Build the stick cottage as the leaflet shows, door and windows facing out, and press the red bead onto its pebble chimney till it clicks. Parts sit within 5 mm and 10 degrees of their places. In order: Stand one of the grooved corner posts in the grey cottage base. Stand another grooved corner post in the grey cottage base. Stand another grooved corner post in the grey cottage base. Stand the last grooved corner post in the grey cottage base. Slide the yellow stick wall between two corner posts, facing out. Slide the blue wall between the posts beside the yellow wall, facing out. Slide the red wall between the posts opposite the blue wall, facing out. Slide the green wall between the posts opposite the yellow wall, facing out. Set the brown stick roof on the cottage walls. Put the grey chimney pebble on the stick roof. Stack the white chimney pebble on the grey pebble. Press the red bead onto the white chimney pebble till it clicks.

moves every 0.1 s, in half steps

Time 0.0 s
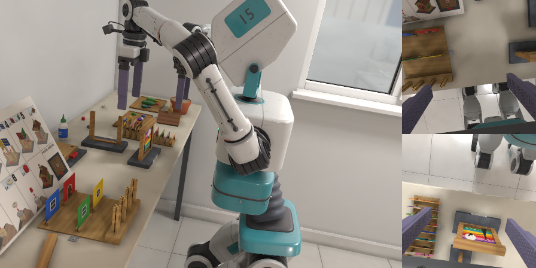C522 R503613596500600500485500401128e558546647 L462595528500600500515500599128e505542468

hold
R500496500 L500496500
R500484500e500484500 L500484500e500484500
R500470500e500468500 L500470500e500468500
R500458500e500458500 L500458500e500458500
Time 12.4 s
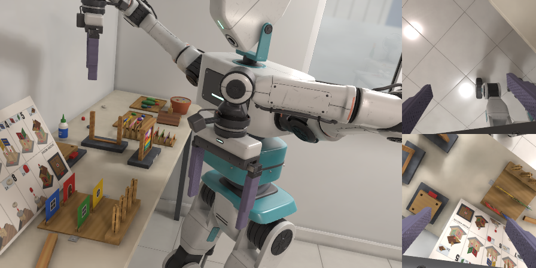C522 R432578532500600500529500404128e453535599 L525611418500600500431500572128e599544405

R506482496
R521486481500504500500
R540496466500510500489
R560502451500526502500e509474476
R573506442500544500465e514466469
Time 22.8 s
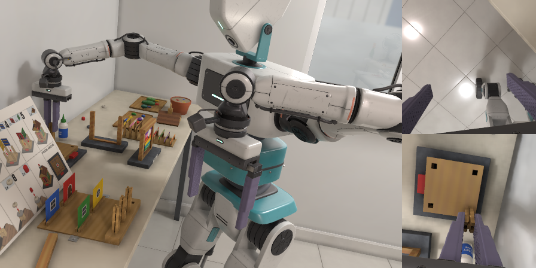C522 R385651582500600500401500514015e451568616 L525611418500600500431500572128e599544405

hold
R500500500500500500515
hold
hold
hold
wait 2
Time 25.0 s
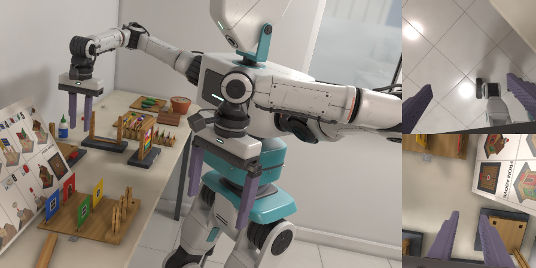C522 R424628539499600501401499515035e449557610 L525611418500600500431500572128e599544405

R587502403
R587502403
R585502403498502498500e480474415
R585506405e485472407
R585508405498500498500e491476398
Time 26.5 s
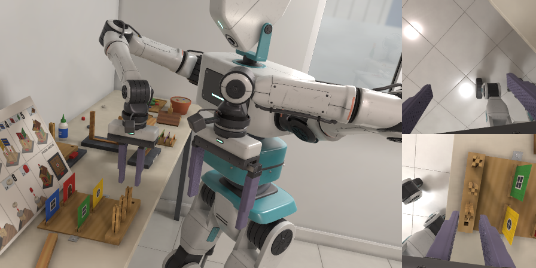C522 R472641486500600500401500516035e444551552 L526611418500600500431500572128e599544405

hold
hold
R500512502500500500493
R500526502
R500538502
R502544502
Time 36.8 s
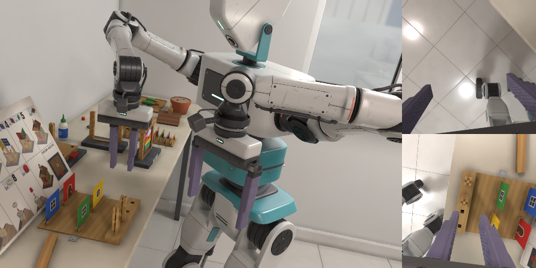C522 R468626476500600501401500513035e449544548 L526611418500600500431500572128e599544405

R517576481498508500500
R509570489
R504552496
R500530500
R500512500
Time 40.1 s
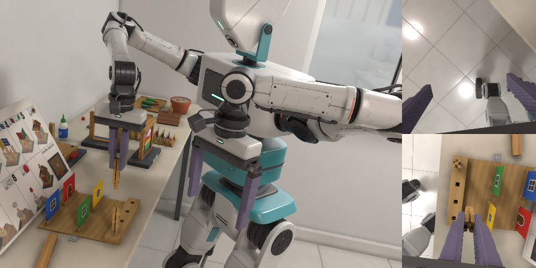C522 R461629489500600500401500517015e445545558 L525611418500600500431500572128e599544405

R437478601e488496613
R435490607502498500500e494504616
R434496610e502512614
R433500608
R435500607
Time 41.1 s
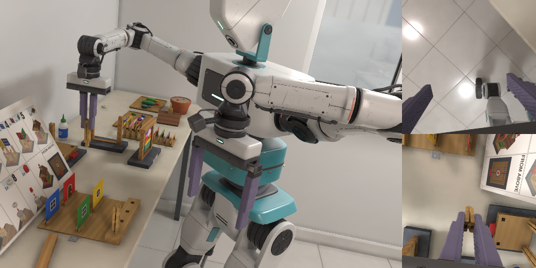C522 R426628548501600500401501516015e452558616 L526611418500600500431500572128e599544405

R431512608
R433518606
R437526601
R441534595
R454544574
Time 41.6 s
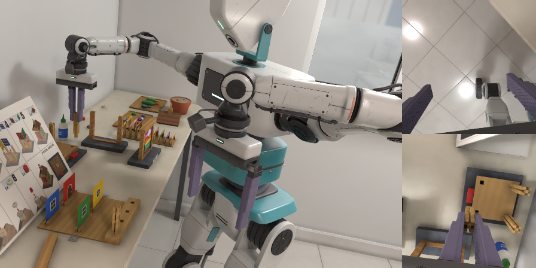C522 R409635575501600500401501515015e460568628 L525611418500600500431500572128e599544405

R467552552
R481548527
R493538510
R498520502
R500506500
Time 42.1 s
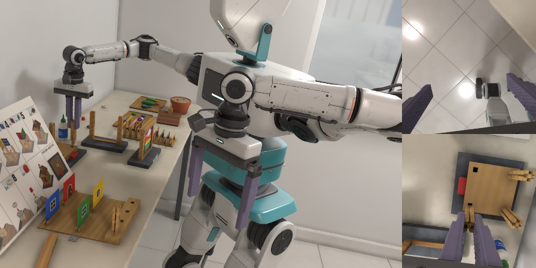C522 R406645580501600501401501515015e462570629 L525611418500600500431500572128e599544405

hold
hold
R500502498
R498504494500498500500
R498506494
R498508496
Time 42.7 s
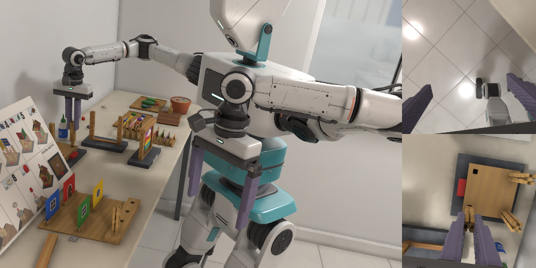C522 R405646579501600501401501514015e461570629 L525611418500600500431500572128e599544405

R498510498
R500512500
R500512500
R502512500
R500512500
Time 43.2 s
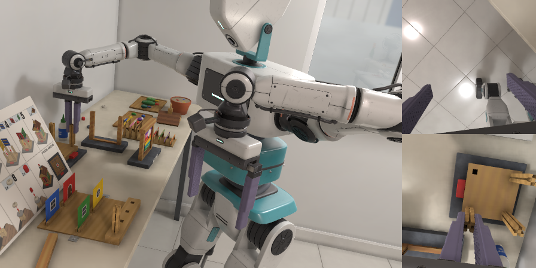C522 R405649579500600501401500514015e461570628 L525611418500600500431500572128e599544405

R500512500
R500510500
R502510500
R502508500
hold
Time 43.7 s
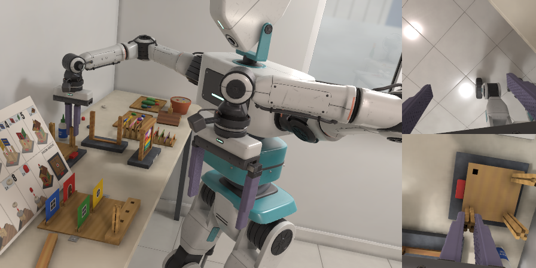C522 R405651579500600501401500514015e460571628 L526611418500600500431500572128e599544405

R500502500
hold
hold
R500502500500500500515
hold
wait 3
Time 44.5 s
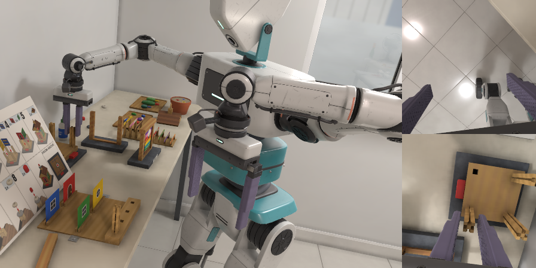C522 R405651579500600501401500514030e460571628 L525611418500600500431500572128e599544405

hold
R500490500
R500476500
R500456498
R500434498
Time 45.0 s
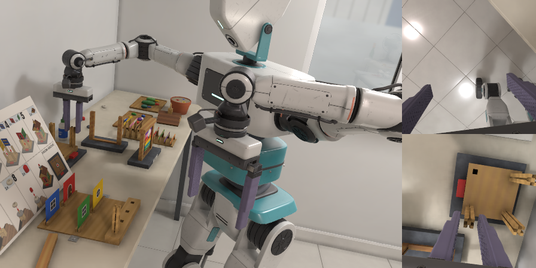C522 R405646579500600501401500514030e461570629 L525611418500600500431500572128e599544405

R505428490
R515442473
R527460449
R540470422
R551476403e474470467
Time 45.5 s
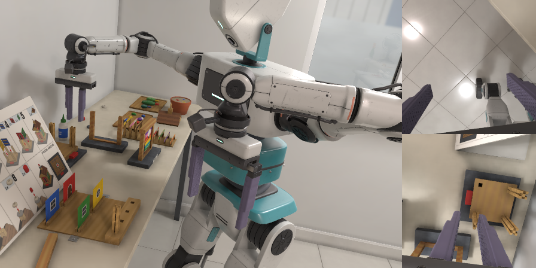C522 R411632568500600501401500514030e459567626 L525611418500600500431500572128e599544405

R557482395
R557486393500500500503
R558492391
R559496393498502498504
R558496391e468462424
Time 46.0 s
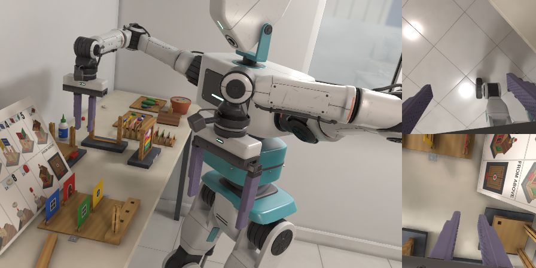C522 R427628539500600501401500515034e449558610 L525611418500600500431500572128e599544405

R558498391
R556498391
R557500393
R556502391
R558502391e492480392
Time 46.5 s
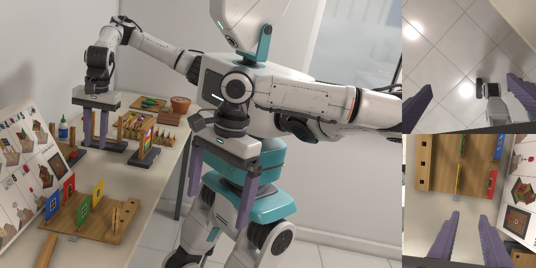C522 R443628510500600501401500515034e442551583 L525611418500600500431500572128e599544405

R558504391498502500500e502480390
R557506393
R557508393
R557512393
R557518393
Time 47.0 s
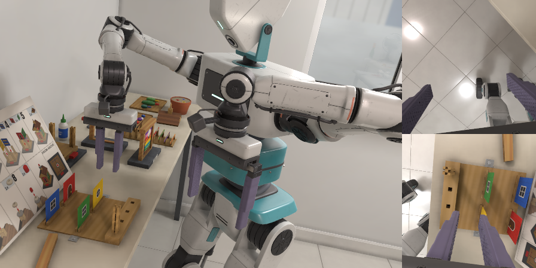C522 R459630480500600501401500516034e445549552 L525611418500600500431500572128e599544405

R551526405
R540534424
R525538449
R511536475
R502526494
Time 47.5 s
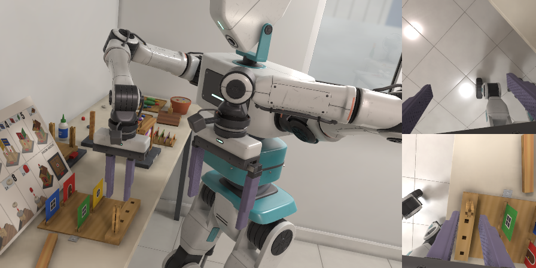C522 R469639462500600501401500516034e452555533 L525611418500600500431500572128e599544405

R498512500
hold
hold
R498512500500500500494e502498498
R498526500
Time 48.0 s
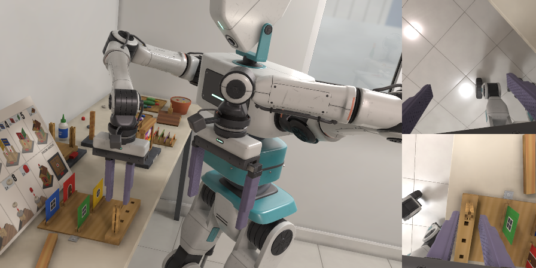C522 R468642462500600500401500516034e452556533 L525611418500600500431500572128e599544405

R500538500
R500546500
R498542500
R500532500
R500516500
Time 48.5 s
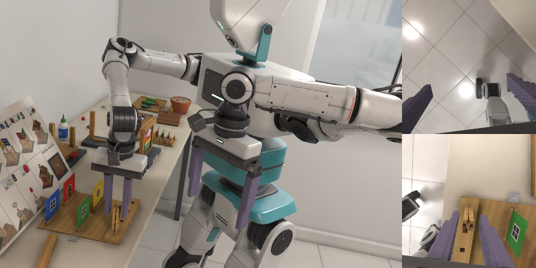C522 R468652462500600501401500516033e452561531 L525611418500600500431500572128e599544405

hold
hold
R500500500500500500472
hold
hold
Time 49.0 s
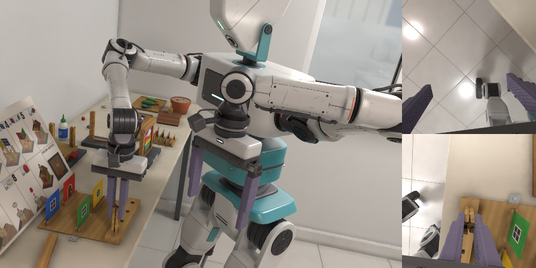C522 R468653462500600500401500516015e452561531 L525611418500600500431500572128e599544405

hold
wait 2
R500484500
R500464502
R496442506
R491428514
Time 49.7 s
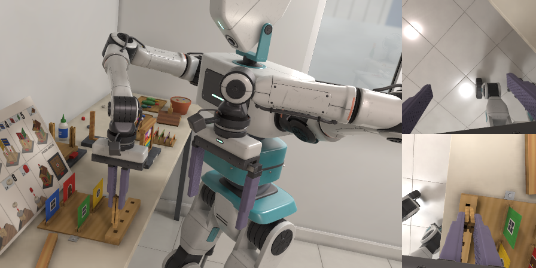C522 R468644463500600500401500516015e452557533 L525611418500600500431500572128e599544405

R481430527
R470440544
R457450564
R446456581
R437464593
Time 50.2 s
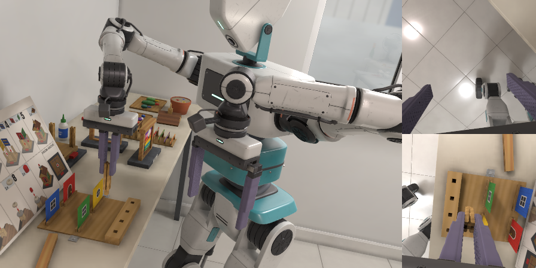C522 R457629479500600500401500516015e446549550 L525611418500600500431500572128e599544405

R433474600e479488605
R431484604e485494605
R429488604e491504605
R429494604e497510602
R429498606e503516598
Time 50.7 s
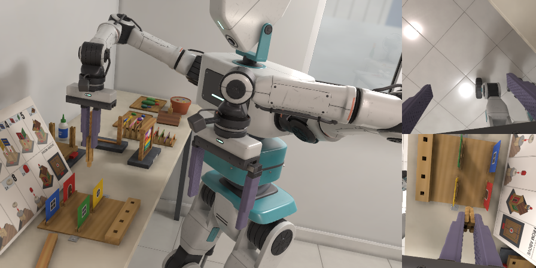C522 R437625508500600500401500516015e442549580 L525611418500600500431500572128e599544405

R431498606e509520594
R429500604e515522587
R429500604502498500500e518522579
R429502604e522522575
R429508604
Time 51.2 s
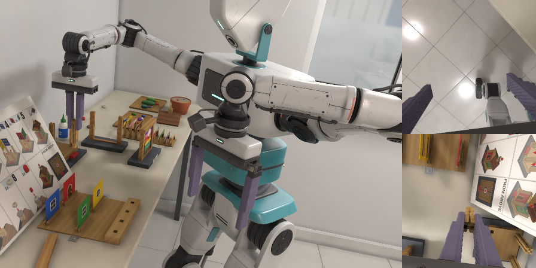C522 R418625536501600500401501515015e446555604 L525611418500600500431500572128e599544405

R431516602
R437532595
R444546583
R459560560
R474568537
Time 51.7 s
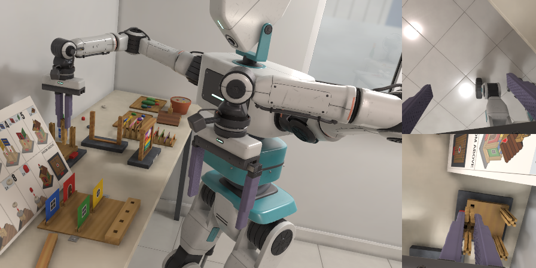C522 R404637558501600500401501515015e451563615 L525611418500600500431500572128e599544405

R487560519
R496542506e500504500
R500522500
hold
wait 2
R500500498
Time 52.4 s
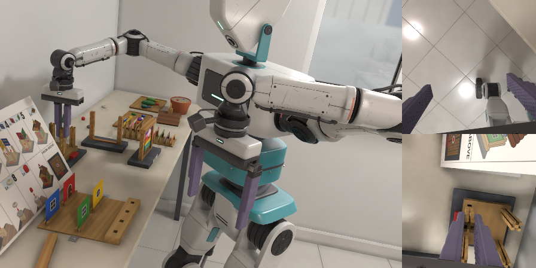C522 R402645560500600501401500515015e451565615 L525611418500600500431500572128e599544405

R500504496
R500508496
R500510498
R498510500
R500510500
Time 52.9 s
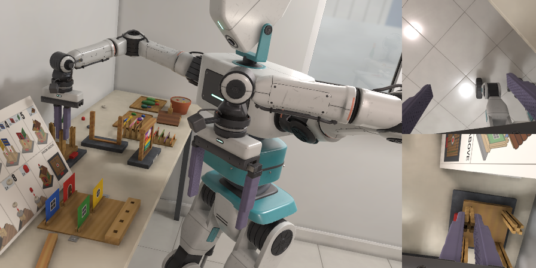C522 R402647559501600501401500515015e450565615 L525611418500600500431500572128e599544405

R500512500
R502512500
R502512500500500500500
R502510500
R500510500
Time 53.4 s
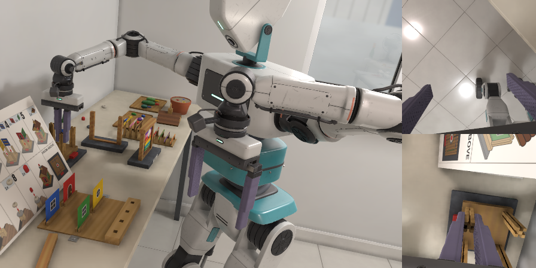C522 R402650559500600501401499515015e450566615 L525611418500600500431500572128e599544405

R500510500
R500508500
hold
hold
R500500500500500500515
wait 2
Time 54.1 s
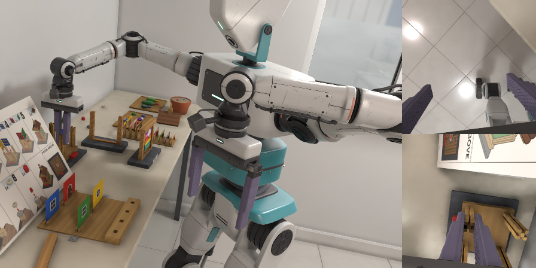C522 R402651559500600501401500515015e450567614 L525611418500600500431500572128e599544405

hold
hold
hold
R500498500
R500484500
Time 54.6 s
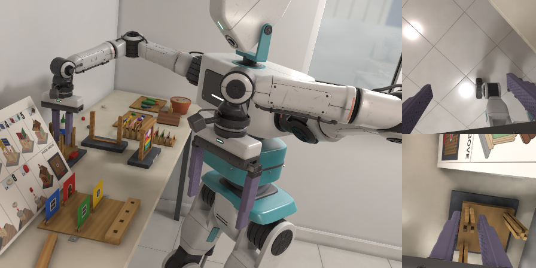C522 R402651559500600501401500515030e450567614 L525611418500600500431500572128e599544405

R500466500
R500442498
R504424494
R517432477
R532452456
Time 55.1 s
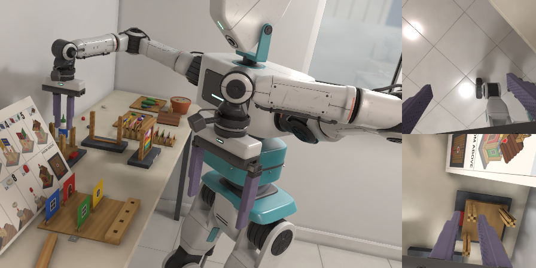C522 R405635556500600501401500515030e451563615 L526611418500600500431500572128e599544405

R551468431e489474475
R564476413e484470463
R571484402e479474451
R575492400e477478441
R575498400e479476437
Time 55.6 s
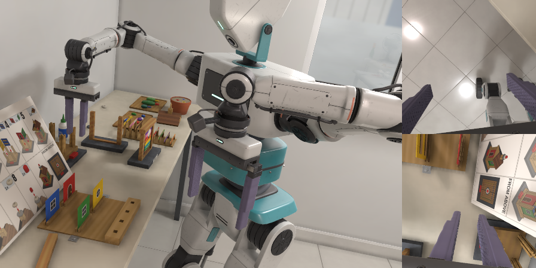C522 R423630531500600501401499515030e446557604 L525611418500600500431500572128e599544405

R573502400498500498500e480476429
R573508400
R573514402
R571526408
R564538417498502498500
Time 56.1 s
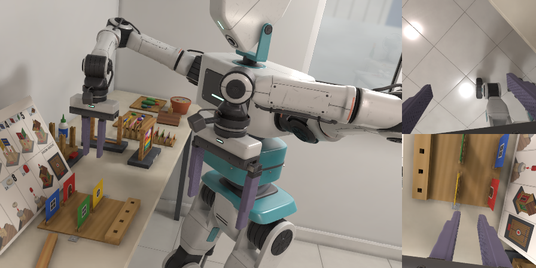C522 R443634505500600501401500515030e441552580 L526611418500600500431500572128e599544405

R547552436
R530558458498500500500e496518452
R513552481e497518474
R504540494e497514488
R498522500
